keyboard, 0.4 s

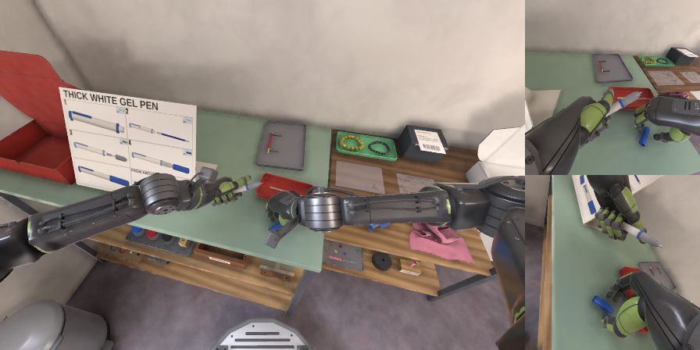R 49 544 298, 4 100 3, -55 0 83, 28, tips 15 25 124, 24 68 125, 6 69 125, -10 41 66, -21 39 59. L -50 495 317, 62 76 -17, -11 -14 -98, 0, tips 54 -100 78, 23 -46 56, 6 -44 53, -12 -42 47, -29 -42 44. Base. Head 0 49. Camera 571, 0 76 66, 100 0 0

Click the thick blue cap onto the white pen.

R> f12 x1
